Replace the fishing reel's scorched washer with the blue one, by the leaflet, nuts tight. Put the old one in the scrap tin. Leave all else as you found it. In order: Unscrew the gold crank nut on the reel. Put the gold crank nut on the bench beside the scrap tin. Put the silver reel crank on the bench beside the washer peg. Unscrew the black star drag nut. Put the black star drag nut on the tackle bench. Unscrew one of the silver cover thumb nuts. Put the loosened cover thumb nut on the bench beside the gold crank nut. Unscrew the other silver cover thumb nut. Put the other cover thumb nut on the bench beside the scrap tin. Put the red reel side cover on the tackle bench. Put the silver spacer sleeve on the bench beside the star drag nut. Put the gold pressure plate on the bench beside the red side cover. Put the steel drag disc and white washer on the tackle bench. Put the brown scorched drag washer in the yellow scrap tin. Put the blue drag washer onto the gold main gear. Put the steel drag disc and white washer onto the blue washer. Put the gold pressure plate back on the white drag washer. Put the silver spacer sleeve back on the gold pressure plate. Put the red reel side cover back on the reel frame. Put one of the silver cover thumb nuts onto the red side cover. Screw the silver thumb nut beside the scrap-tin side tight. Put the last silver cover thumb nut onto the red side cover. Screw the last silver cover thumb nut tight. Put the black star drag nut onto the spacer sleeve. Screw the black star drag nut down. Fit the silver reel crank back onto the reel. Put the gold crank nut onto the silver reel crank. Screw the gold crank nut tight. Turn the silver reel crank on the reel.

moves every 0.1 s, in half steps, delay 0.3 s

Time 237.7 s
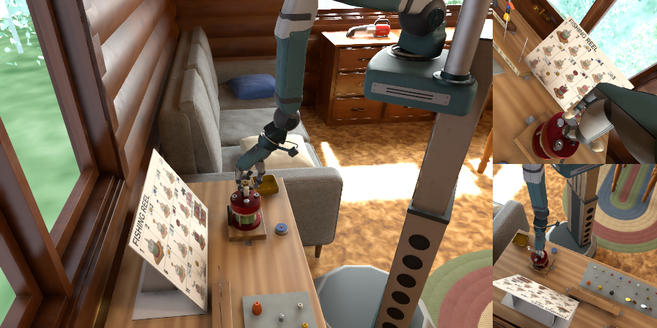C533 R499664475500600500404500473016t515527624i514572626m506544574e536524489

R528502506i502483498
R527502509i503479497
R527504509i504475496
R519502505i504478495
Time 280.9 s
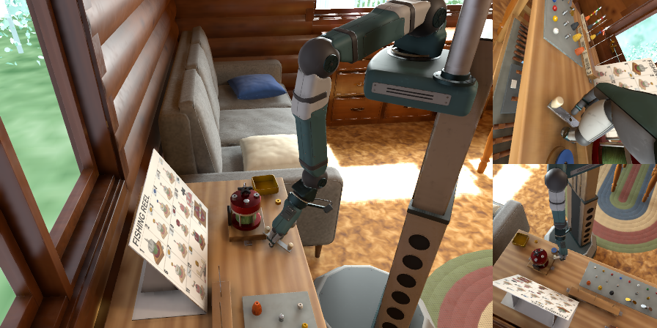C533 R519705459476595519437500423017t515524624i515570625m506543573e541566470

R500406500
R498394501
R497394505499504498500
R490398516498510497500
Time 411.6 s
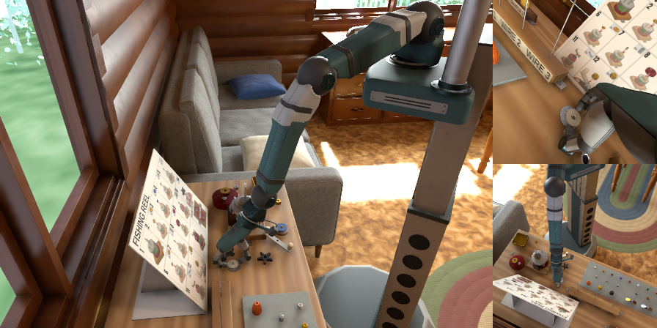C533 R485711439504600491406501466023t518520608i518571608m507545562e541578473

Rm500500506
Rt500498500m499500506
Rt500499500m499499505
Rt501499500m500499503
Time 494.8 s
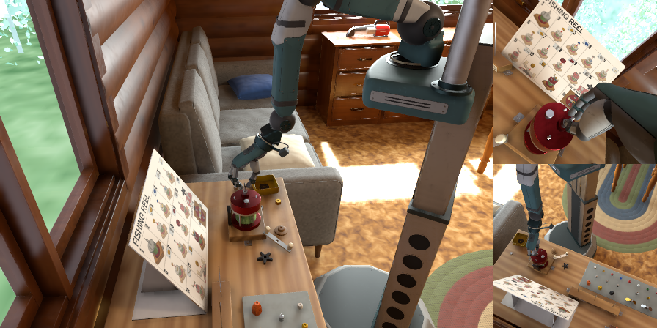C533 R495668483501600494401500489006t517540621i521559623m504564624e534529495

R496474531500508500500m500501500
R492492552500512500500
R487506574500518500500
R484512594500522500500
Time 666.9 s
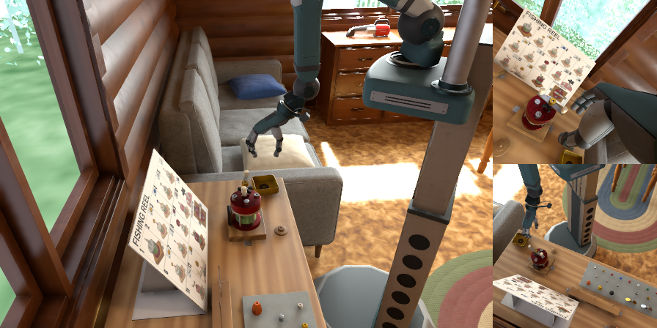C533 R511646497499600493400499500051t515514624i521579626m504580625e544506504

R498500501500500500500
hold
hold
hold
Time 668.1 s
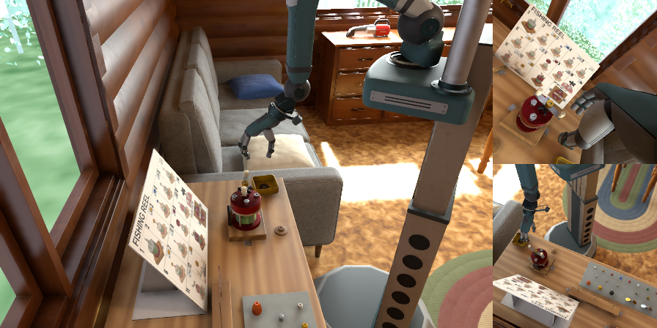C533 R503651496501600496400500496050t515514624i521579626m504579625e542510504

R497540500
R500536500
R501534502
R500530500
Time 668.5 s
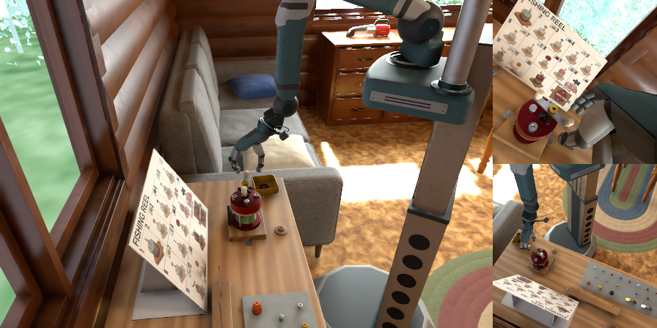C533 R497661493501600493400501499050t515514624i521579626m504579625e536521502

R501518502
hold
hold
hold
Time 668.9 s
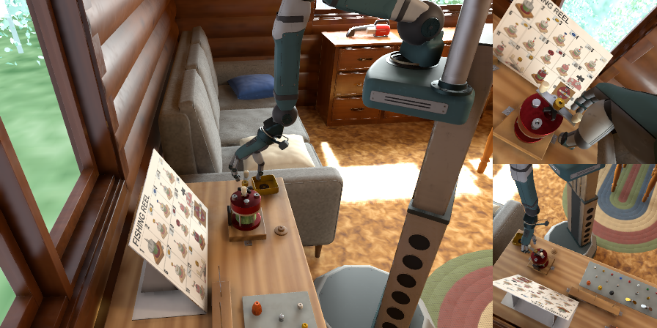C533 R497669493500600493400500499050t515514624i521579626m504579625e533528502

R506500501
R512500499
R514500499500498500500
R514500499
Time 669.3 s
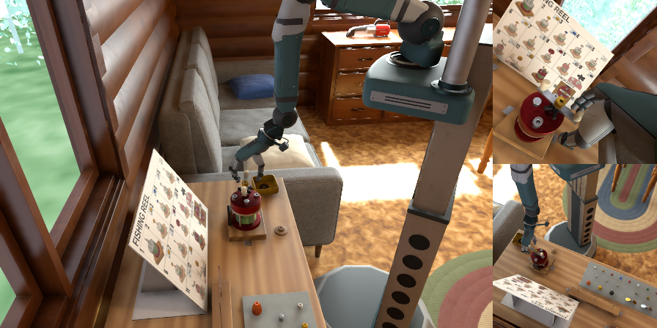C533 R497669493500600493400500499050t515514624i521579626m504579625e533529502

R514500499
R513500500
R513500500
R514500499
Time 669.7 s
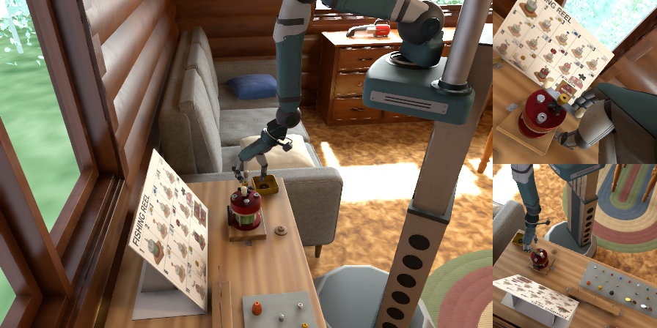C533 R500669493500600493400500498050t515514624i521580626m504579625e533529502

R513500500i500495499
Rm500496499
Ri500492499
Ri500491500m501494499
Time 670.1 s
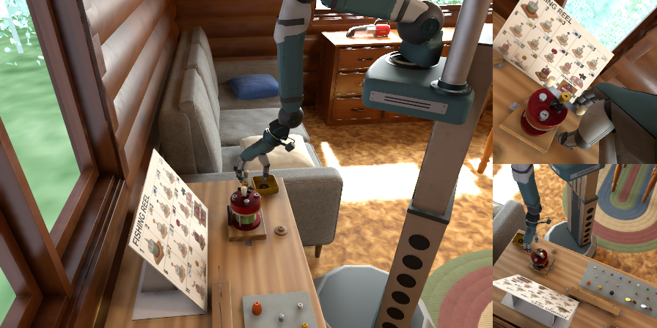C533 R501669493500600493400500498055t515514624i521585626m504583626e533529501

Ri500490500
R513500500i500489500m501493498
R517500499497502500500i500488499m500493498
R520500497494506499500i500487499m500492498
R523500497493508498500i500486499m500491498
R525498496493508498500i500484499m500490498
R525498496494506499500i500482499m500488498
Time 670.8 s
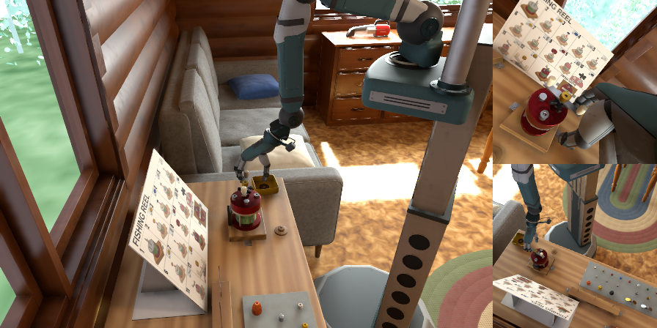C533 R501669493500600492400499499055t515514624i521585625m504583626e533529501

R523498497497504500500i500480498
Ri500478498m501486497
Ri500477497m501485497
Ri500475497m501484497
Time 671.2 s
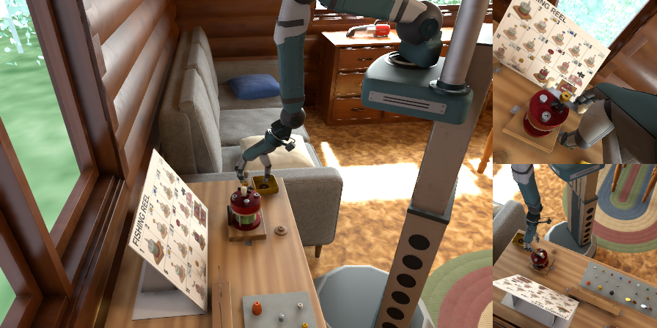C533 R502670492499599487400500505057t515514624i521587626m504585626e533529501

Ri500474496m501483496
Ri500474496m501483496
Ri500473496m501483496
R523496500i500472495m501483495
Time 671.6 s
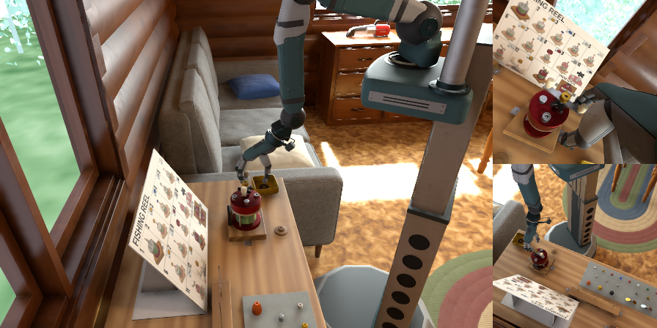C533 R502670492499599487400500506056t515514624i521586625m504584626e533529501

R514496502503496500500i500471495m500482495
R504496502507492499500i499471495
R497494502507490499500i499472495
R491494505508490501500
R488494504i499479495m501491497
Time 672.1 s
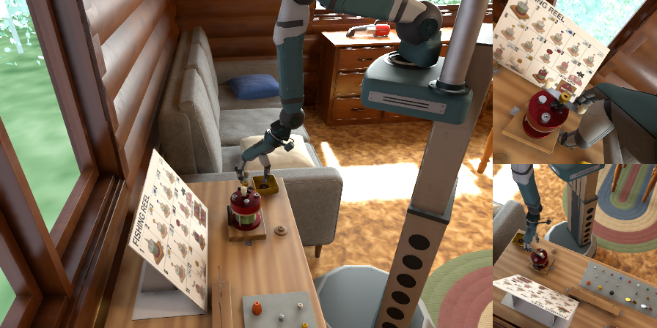C533 R501670492499599487400500505052t515514624i522582625m504580625e533530501

R488492504i499484495m501496498
R495494504i499489496m501500499
R500494503i499493497m500503500
R504496502500500500500i500497499m499509503
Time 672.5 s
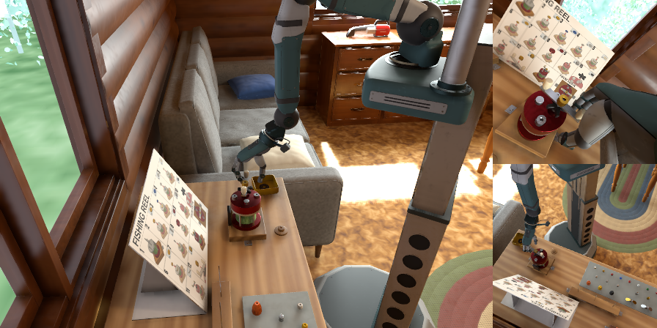C533 R498670493501600492400501500039t515514624i521569625m504569623e533530501

Ri500499500m499510503
Ri500502500
Ri500503501m500504501
R502500499i500505501
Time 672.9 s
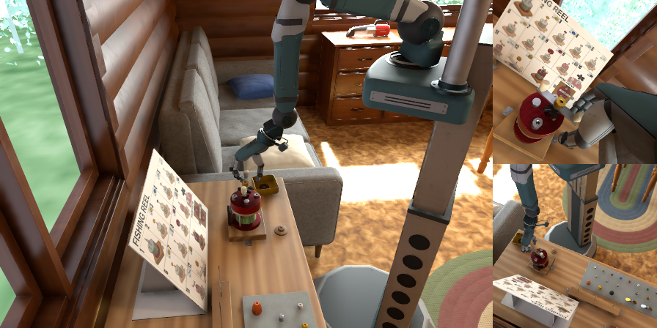C533 R497669493500600492400500500039t515514624i521566623m505571623e533529502

R499496498t500497500i500509501m500504500
R499480498t500493500i500515501m500507500
R500460500i500513501
R503446500m500504500
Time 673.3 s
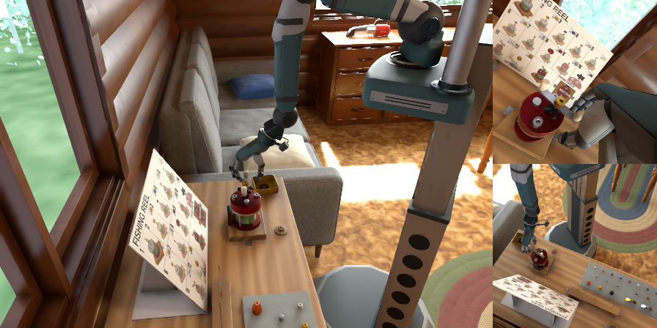C533 R497669493500600492400500500045t515514624i521569624m504579625e533529502

R505440503
R514446512
R527456522502502499500
R547460534503502500500
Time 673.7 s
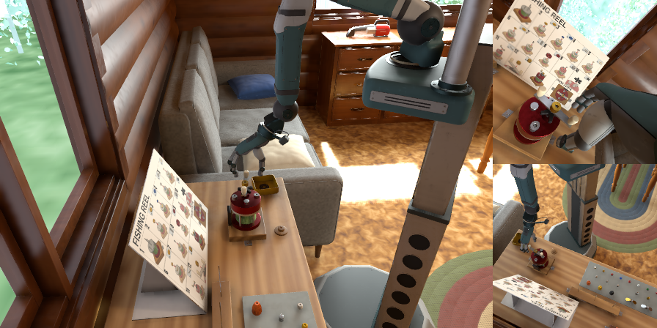C533 R497662493500600492400500500063t515508624i521585626m504586625e536523502

R563460545504504499500
R573458552504506499500
R576458555507506499500
R573458555507506499500
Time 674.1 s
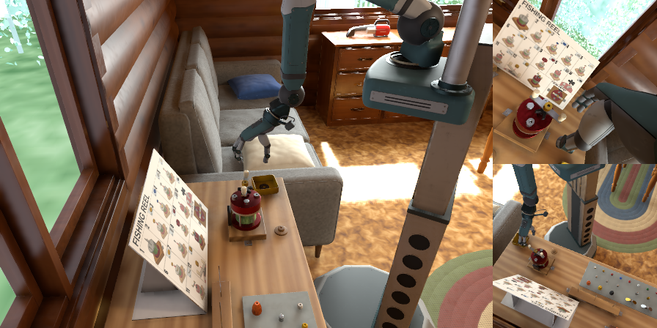C533 R502652497500600494400500501064t515508624i521586626m504586625e540512505

R568460551506506498500
R555470541504506499500
R538480529504506499500
R518490516
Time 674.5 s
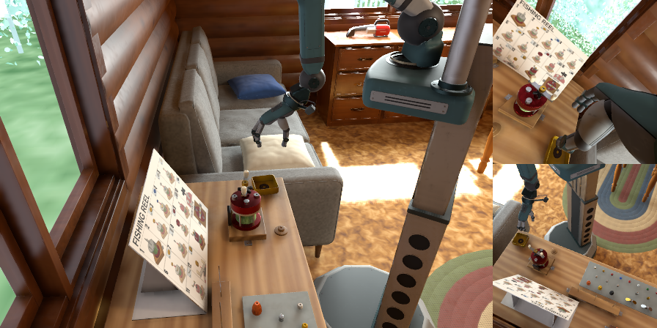C533 R518643508499600497400499505064t515508624i521586626m504586625e546503512

R506496508
hold
hold
R500500500500500500500
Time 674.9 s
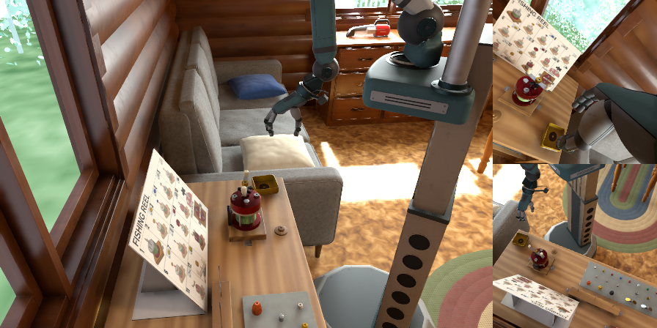C533 R526639514500600500400500509064t515508624i521586626m504586625e551498516

hold
hold
hold
hold
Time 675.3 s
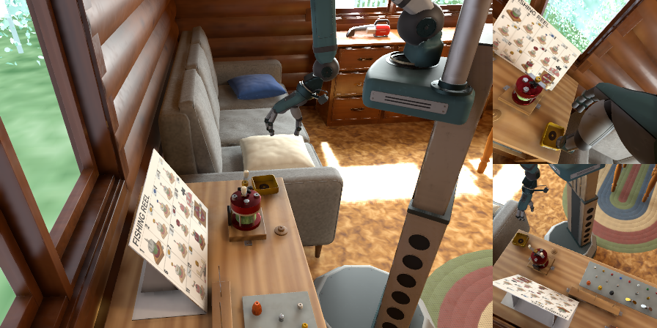C533 R526639514500600500400500509064t515508624i521586626m504586625e551498516

hold
hold
hold
hold
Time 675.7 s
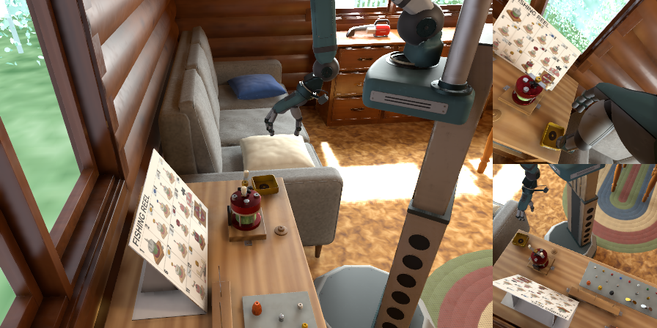C533 R526639514500600500400500509064t515508624i521586626m504586625e551498516

done
